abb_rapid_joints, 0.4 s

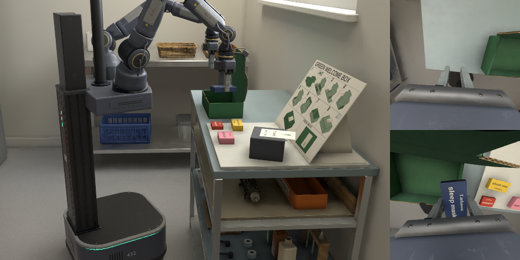R joints -3 21 -41 103 -7 51 -20, 373 -438 137, -4 -3 -100, -18 -98 3, 54. L joints -25 62 23 60 -37 77 29, 515 -110 163, 0 0 -100, -41 -91 0, 26. Torso joints 584. Base. Camera -595 -1858 554, 48 81 -34, 87 -50 2
T_ROB_R: MoveAbsJ [-3.3,20.9,-41.3,102.9,-6.9,50.5,-20.0], vmax, fine, tool0;
T_ROB_R: g_MoveTo 54.0;
T_ROB_L: MoveAbsJ [-25.5,62.3,23.0,60.3,-36.9,77.0,29.2], vmax, fine, tool0;
T_ROB_L: g_MoveTo 26.2;
Set_torso [584.1];
Set_base [0.0,0.0,0.0];

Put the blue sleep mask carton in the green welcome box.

T_ROB_R: MoveAbsJ [-7.3,27.6,-42.2,105.2,0.8,43.2,-6.1], vmax, fine, tool0;
T_ROB_R: g_MoveTo 52.5;
T_ROB_L: MoveAbsJ [-25.5,62.2,23.0,60.4,-36.9,77.0,29.3], vmax, fine, tool0;
Set_base [0.0,0.1,0.0];
